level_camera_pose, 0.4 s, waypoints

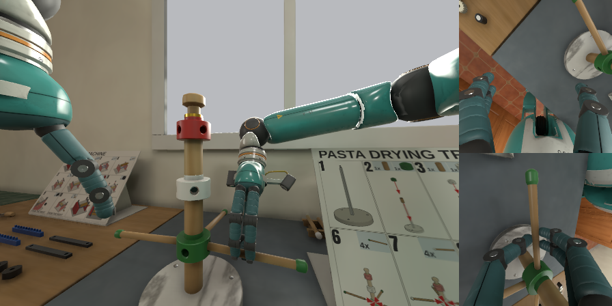R 24 155 249, -15 86 -48, -21 -50 -84, 8, tips 0 -13 146, 12 12 147, -12 12 147. L -212 62 144, 0 100 0, 86 0 51, 126, tips 0 75 145, 12 -74 147, -12 -74 147. Base. Head -31 0. Camera 255, 0 0 100, 100 0 0
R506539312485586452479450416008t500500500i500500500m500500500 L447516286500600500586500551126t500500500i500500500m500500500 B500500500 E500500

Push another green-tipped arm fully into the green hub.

R506539312485586452479450416017t500495500i500505500m500505500
